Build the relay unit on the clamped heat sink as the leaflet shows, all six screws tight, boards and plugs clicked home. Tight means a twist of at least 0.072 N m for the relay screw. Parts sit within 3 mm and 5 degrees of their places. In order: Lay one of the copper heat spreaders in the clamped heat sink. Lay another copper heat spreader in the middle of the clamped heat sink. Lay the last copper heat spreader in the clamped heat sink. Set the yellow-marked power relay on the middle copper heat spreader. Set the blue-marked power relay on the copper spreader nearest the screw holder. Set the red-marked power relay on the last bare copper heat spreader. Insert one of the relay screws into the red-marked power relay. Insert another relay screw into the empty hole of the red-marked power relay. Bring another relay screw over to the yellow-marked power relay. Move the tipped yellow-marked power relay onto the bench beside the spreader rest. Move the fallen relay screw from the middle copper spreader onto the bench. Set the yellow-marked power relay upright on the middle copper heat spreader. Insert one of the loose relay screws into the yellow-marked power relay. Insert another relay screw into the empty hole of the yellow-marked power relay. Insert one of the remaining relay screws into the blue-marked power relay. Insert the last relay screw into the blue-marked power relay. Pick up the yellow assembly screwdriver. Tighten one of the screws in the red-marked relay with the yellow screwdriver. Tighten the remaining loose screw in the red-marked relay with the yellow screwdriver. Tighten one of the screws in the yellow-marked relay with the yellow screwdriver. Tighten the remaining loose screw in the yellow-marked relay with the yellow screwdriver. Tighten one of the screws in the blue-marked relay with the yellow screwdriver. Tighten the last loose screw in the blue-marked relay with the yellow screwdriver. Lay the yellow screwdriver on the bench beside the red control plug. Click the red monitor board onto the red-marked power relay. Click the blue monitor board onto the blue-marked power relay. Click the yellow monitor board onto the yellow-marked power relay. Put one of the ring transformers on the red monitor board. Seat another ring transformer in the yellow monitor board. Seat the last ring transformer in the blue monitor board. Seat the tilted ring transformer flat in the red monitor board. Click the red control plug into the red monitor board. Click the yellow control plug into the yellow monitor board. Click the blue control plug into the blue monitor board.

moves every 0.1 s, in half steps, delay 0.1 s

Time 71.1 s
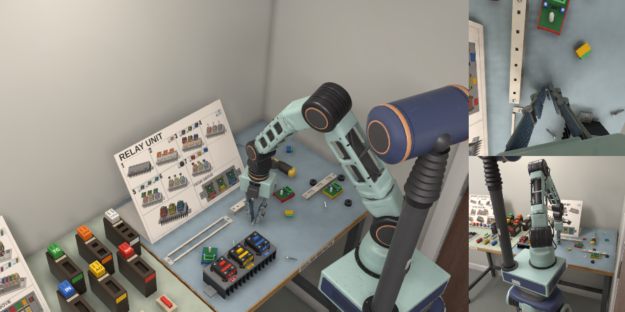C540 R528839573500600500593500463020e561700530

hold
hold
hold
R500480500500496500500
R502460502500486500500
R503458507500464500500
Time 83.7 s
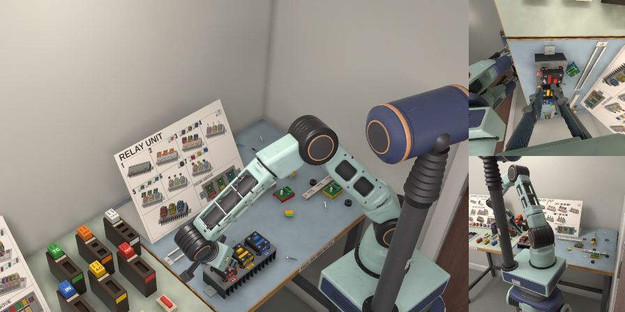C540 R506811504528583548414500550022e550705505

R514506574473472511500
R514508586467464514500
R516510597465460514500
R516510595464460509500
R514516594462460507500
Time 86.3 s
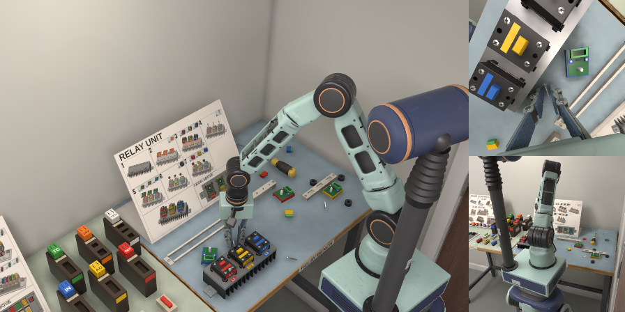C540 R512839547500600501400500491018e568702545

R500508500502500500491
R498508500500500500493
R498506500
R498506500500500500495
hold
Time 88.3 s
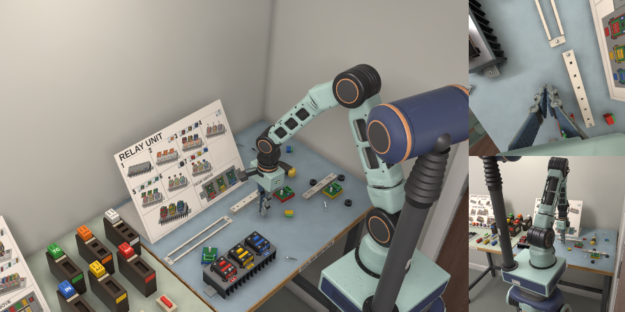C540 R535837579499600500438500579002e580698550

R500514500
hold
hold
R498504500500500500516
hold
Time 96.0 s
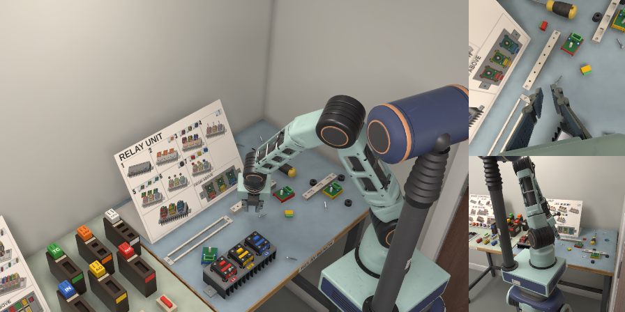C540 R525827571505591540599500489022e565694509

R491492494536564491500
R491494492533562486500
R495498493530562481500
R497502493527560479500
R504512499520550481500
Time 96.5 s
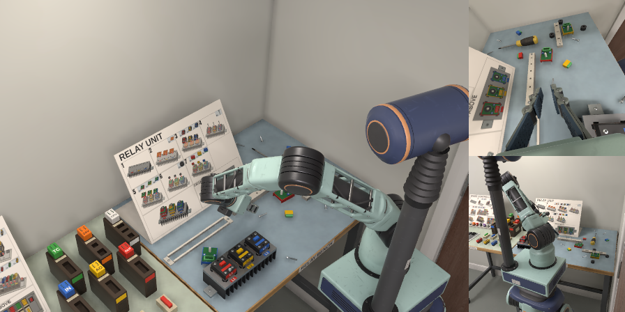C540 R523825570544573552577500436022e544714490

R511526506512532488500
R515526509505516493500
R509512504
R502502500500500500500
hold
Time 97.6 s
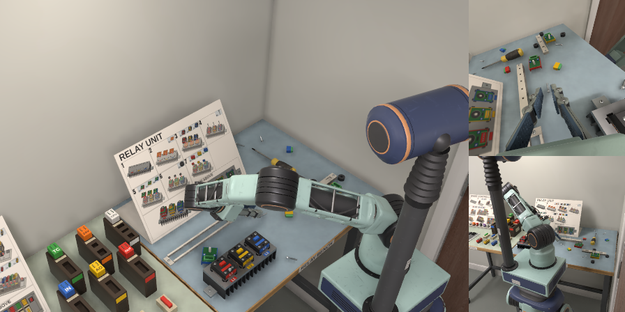C540 R527833572561564546561500421022e532731492

R518532514
R513522509
R506512503
hold
hold
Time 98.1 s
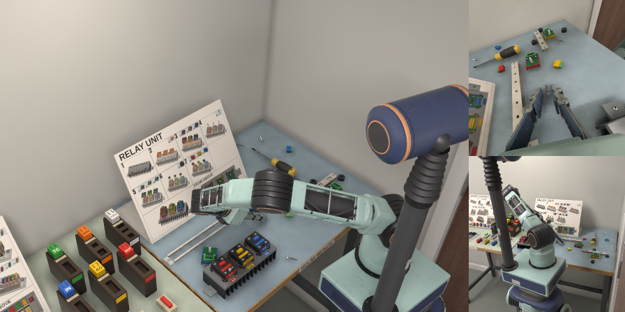C540 R531839575561564547561500421022e530735494

R502506500500500500490
R504506503500500500490
R502506502500500500490
R500504502500500502495
hold
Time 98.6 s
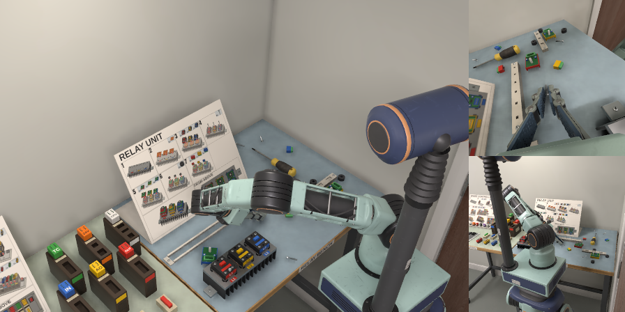C540 R531839575561564547561500421010e529735494

hold
hold
hold
R495482495497494504500
R489462486492486509500
R478454467484470519500
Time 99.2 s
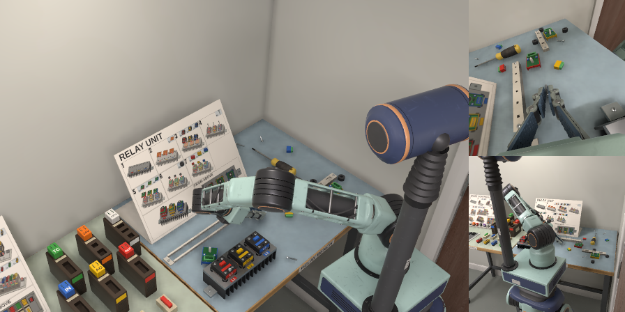C540 R530837575558566547563500422008e531733493

R467462451474456528500
R460466441466450528500
R460472441463448523500
R459476439459448521500
R461476439456450518500
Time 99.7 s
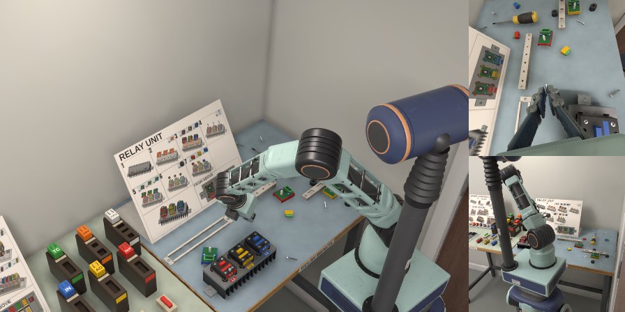C540 R521828560521588542590500456008e552705493

R461474439455448514500
R463474440453448509500
R461474439455448503500
R461474439453448499500
R461474437452448495500
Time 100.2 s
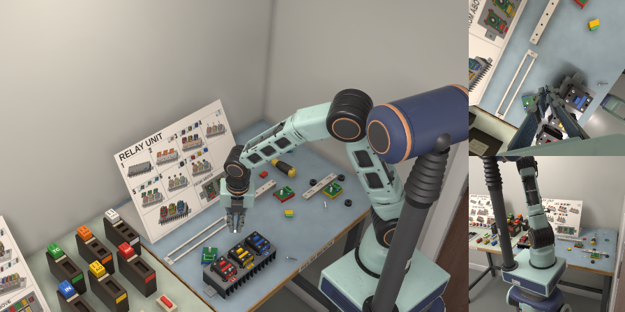C540 R511820544500600507600500504008e570692511

R461474437451448490500
R463476438454448487500
R465476438455448481500
R465478438458448477500
R468486445462454476500
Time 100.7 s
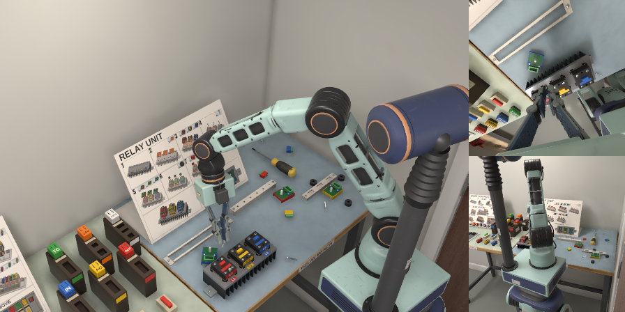C540 R501812527519594470586499552008e560699523

R477500459473466481500
R487514473484478487500
R496514487491490492500
R501506496496498497500
hold
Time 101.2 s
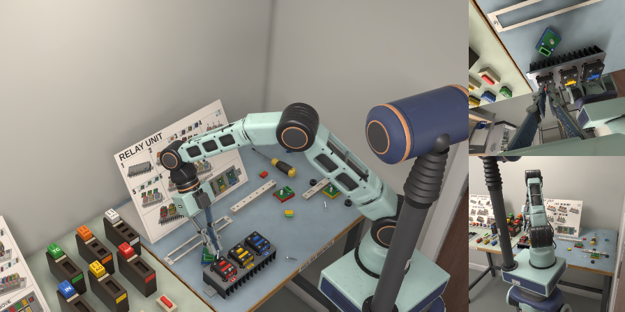C540 R497813519539584461571500570008e545713527

hold
hold
R500508500
R500514500
R500516498
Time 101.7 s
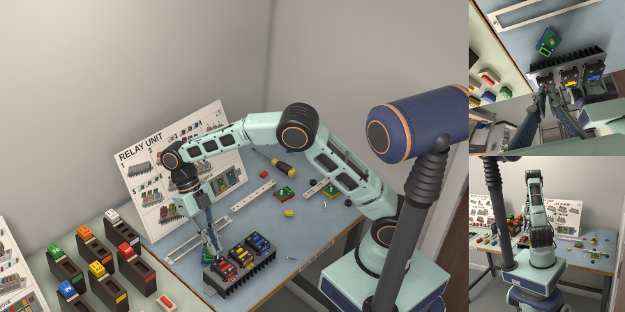C540 R497814519538584461571500570008e545713527

R500514498
hold
hold
hold
R500514502
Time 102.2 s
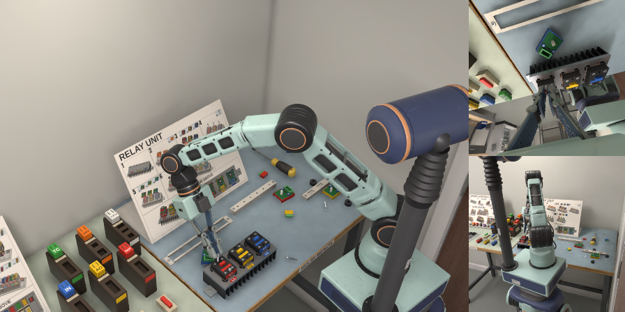C540 R497816519538584461571500570008e544714528

R500524502
R498520502
hold
R500500500
hold
R500500500500500500514
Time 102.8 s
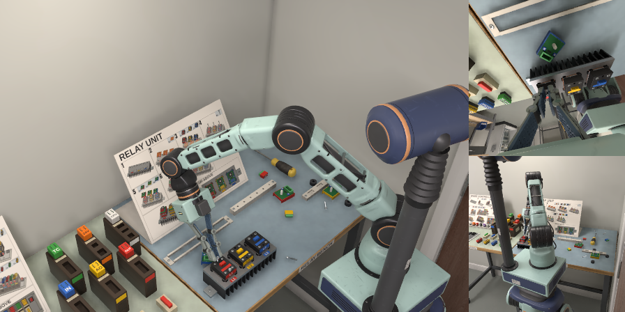C540 R497820519538584461571500570008e543716528

hold
hold
hold
hold
hold
R500476500
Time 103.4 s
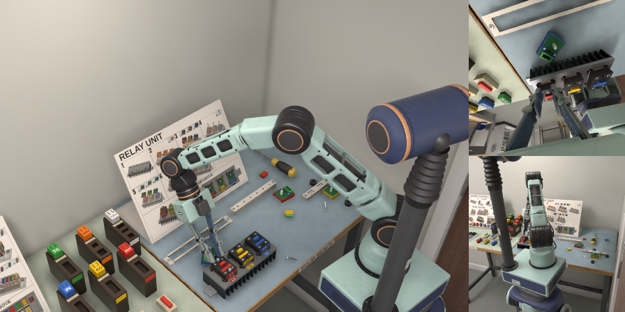C540 R497820519538584461571500570022e543716528

R501452506
R507448538505496505500
R512460574510492510500
R514472594512492512500
R515482601512490512500
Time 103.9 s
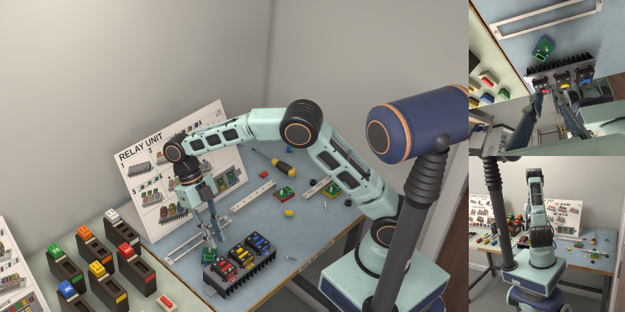C540 R498810527536587465569500572022e548710529

R516486607512490512500
R516486609513490515500
R516486607513490515500
R515488603513490515500
R516488607513490515500
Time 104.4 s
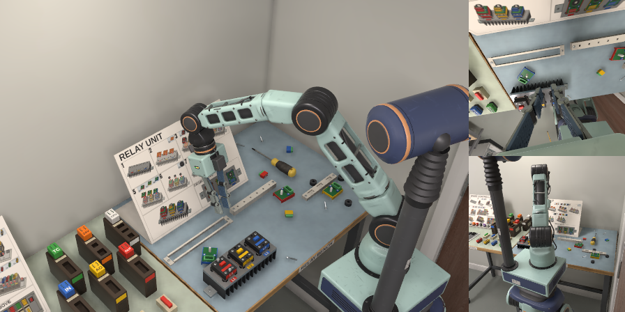C540 R502806555526594478563501578022e555706535

R516488607513490515500
R516486609513490515500
R516486607511490514500
R514486605511490516500
R514486607511490516500
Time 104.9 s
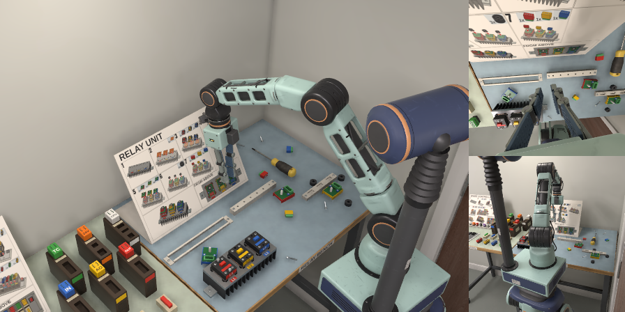C540 R506802585514599490555500583022e562704542

R516486609511490516500
R516488607511490516500
R516486607511490518500
R514486605511490518500
R514488605511492516500
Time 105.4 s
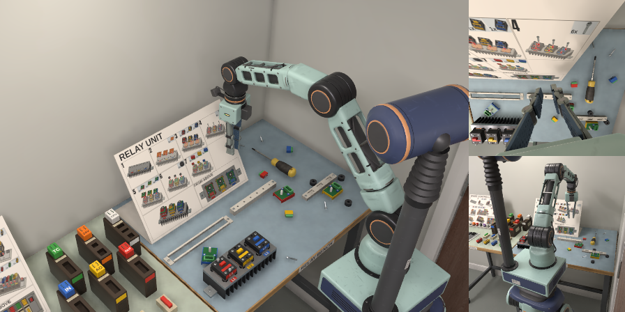C540 R510798614498600500547501588022e568706552

R516488607511492516500
R516488607509490518500
R516486605509490518500
R514490605509490518500
R514498607508490520500
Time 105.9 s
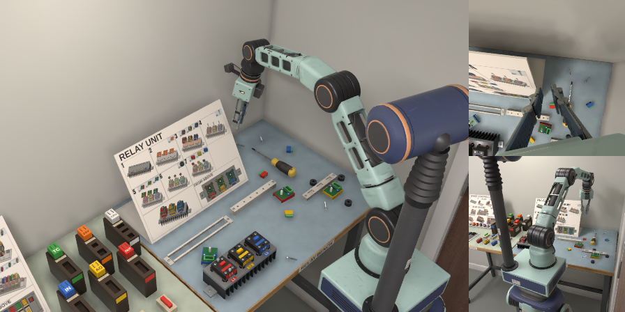C540 R514795642482598507539501592022e574713565

R512526596507492518500
R511554582508494514500
R502582551506496509500
R499598524503498507500
R497606507
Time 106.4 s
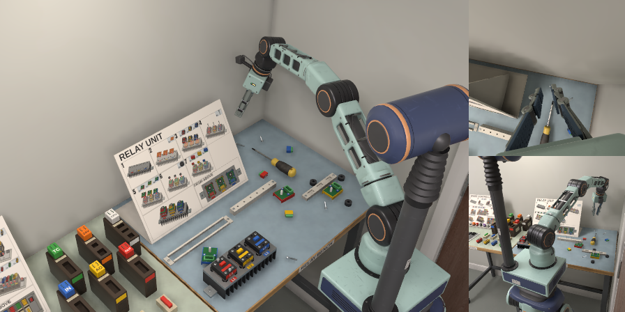C540 R516804666469594510532500595022e578730581

R498602502
R496580499
R496556499
R498530500
hold
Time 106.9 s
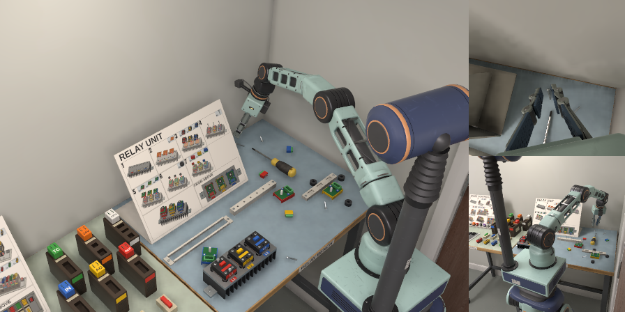C540 R516828667467594510532501595022e578738585

hold
hold
hold
R493516503
R487534504500502498500
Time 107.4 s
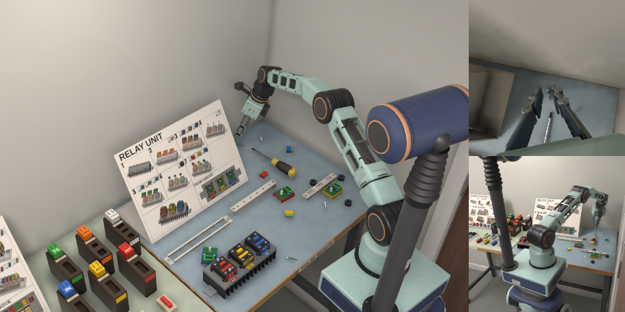C540 R516829667467594511532500595022e577738585

R487542504
R489538502
R494530501
R496522501
R498512502
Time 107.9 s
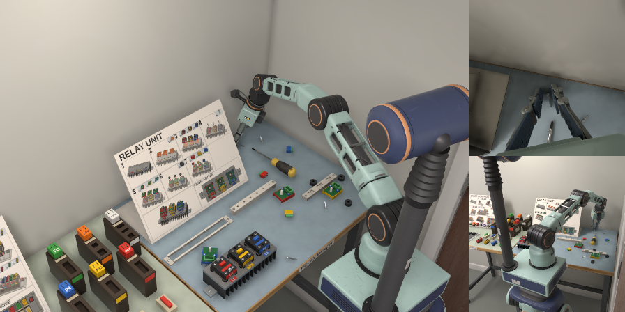C540 R513838667468594511533500595022e575745586

hold
hold
R500510500500500500490
R500508500500500500490
R500508500500500500490
R502506502500500498492
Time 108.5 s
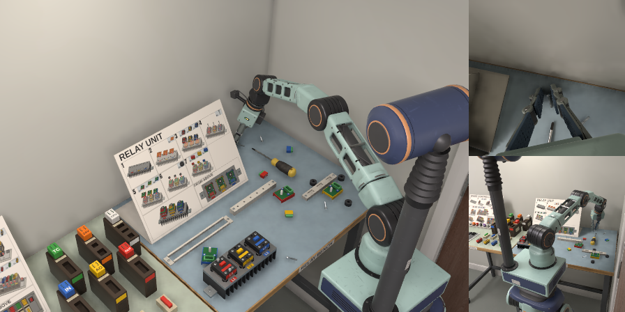C540 R513838667468594511532500595016e575746586

hold
hold
hold
R502504500500500500497
hold
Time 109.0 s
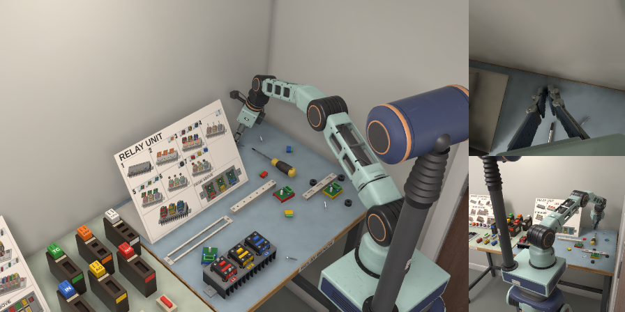C540 R513839667469594511532500595008e574746586

hold
R505480497
R508456489500504500500e498454481
R515438466499512496500e497420463
R522440439498520491500e496398446
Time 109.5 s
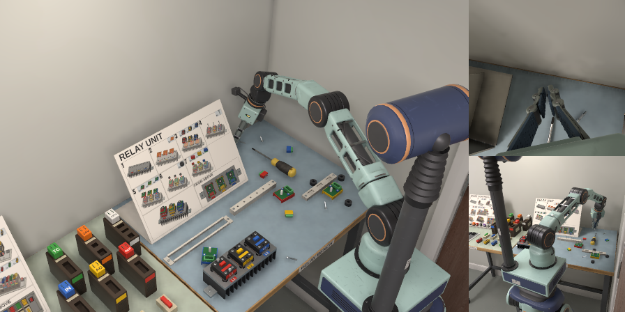C540 R514833666469594512535500594008e575741585

R528456418494528489500
R532480406492534486500
R532496398489538486500
R530502398489538486500
R532504400489540486500
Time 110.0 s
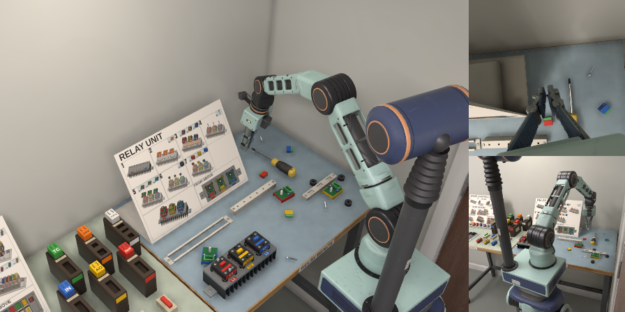C540 R522825642483598513561500580008e572716567

R532504400486540487500
R530504398486540489500
R528506397487540491500
R521506394491546494500
R514506395496552497500
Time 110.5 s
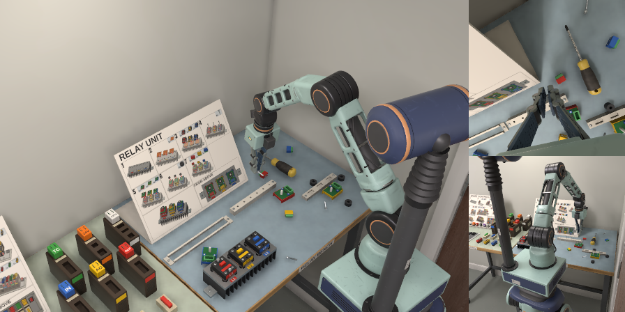C540 R531826614495600507586500551008e569705551

R505506401506558501500
R499506402514564503500
R491506409520564502500
R487508418523560498500
R485518422523560496500e448514392
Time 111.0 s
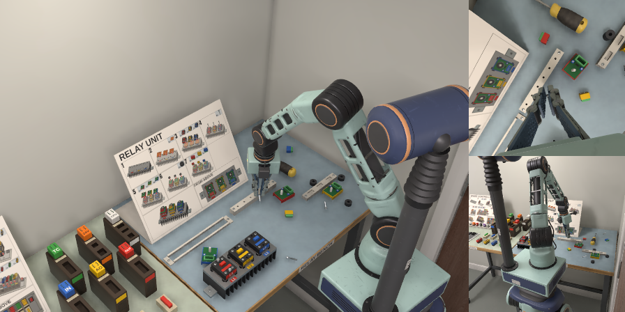C540 R531828588500598520600500498008e566696528

R486528426524558494500e435534392
R489536451517540495500
R493540474509520498500
R500536492
R500526498
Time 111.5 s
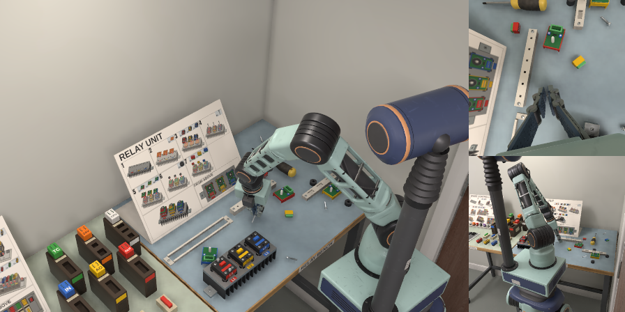C540 R529837575513594532593500462008e552704505

R500516500
R498506500
hold
hold
R498504500500500500514
hold
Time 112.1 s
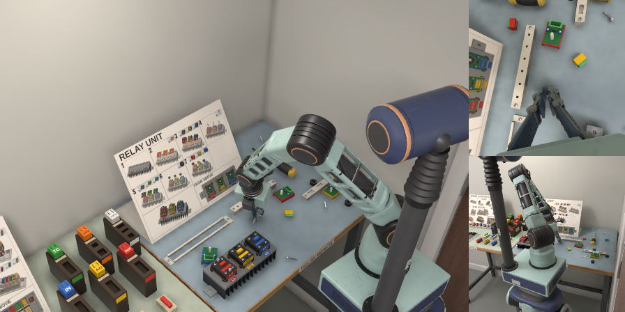C540 R529839575513594532593500463008e550706506

hold
R500504500
hold
hold
R500480500498494500500
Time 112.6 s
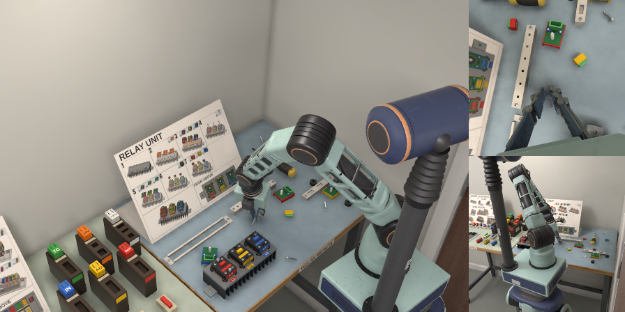C540 R529839575513594532593500462020e550706506

R502460502498486502500
R503460505493464503500
R503476507487442502500
R502488511484432501500
R504492511482430499500
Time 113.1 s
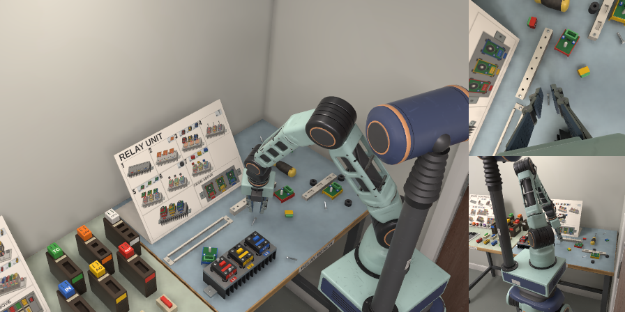C540 R529832576502596528600500494022e560697512

R504494509484430497500
R502494509484428497500
R502496509485430495500
R504494509485428493500
R505496507487428491500
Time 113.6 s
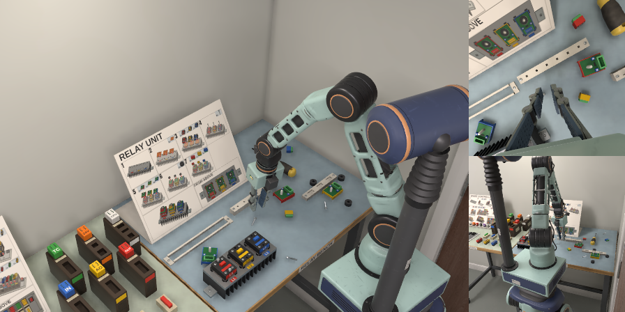C540 R530830579493599511582500557022e574693531

R504496509491428492500
R504496511498428498500
R504496511501428504500
R504494509504432513500
R502494509506432522500
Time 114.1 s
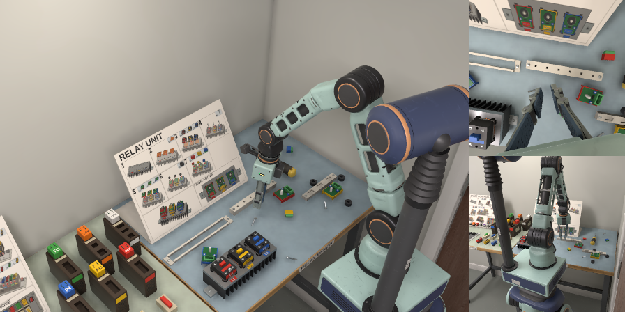C540 R531829581490600502529501596022e580694540

R502496509503436529500
R502496509498438532500
R504496509493438535500
R503494507491436537500
R503494507487436536500
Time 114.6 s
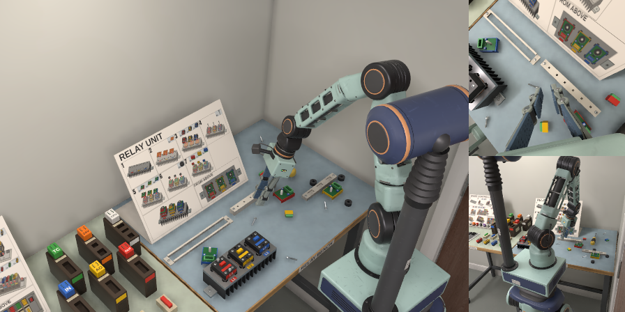C540 R532827583465593488470501596022e599695553

R502494509483436533500
R503494507480438531500e542580586
R503496505476436528500
R502500502473438523500
R504506501474440519500
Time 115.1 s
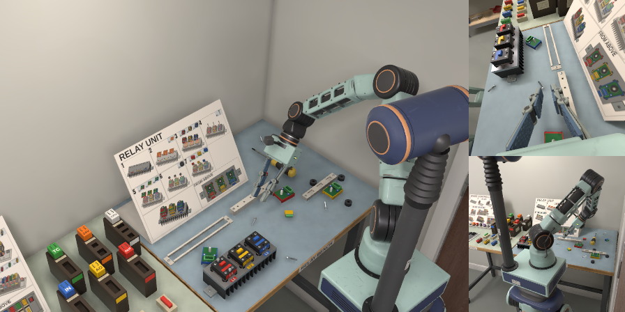C540 R532825585459575448422500562022e614714577

R500518490479456512500
R496528481487476506500
R495520483496490501500
hold
R500500500500500500500
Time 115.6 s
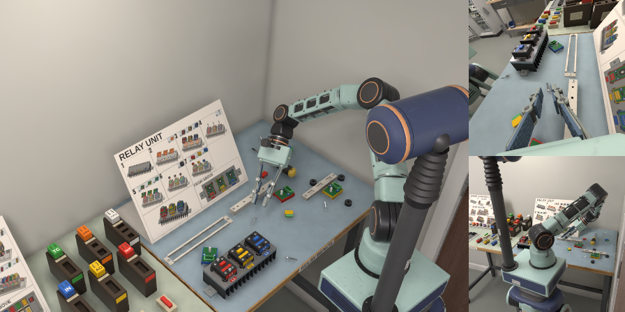C540 R532829582472564429407500537022e609733589

hold
hold
hold
R494516489
R488532475502498500500
